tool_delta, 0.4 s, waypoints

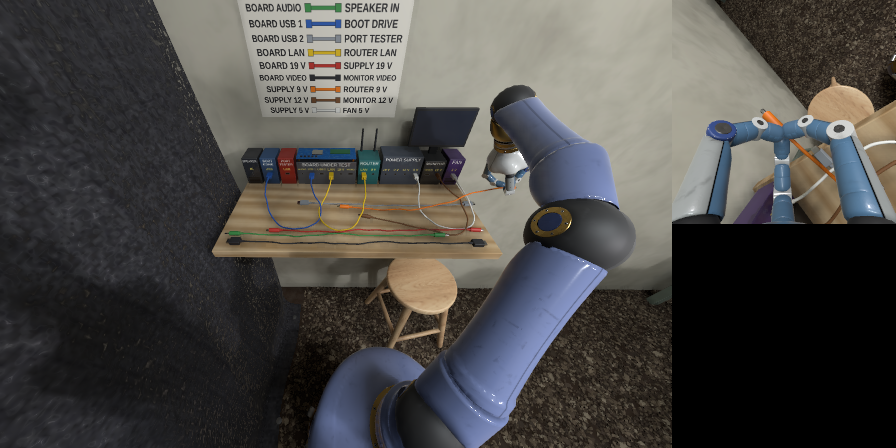R 481 368 530, 46 88 9, -86 47 -21, 1, tips 0 -8 131, 8 2 134, -8 2 134. Base. Head 0 44. Camera 440, 0 69 72, 100 0 0

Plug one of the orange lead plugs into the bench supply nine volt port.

R463574453494473455499t500508495i482492485m517493486 B500500500
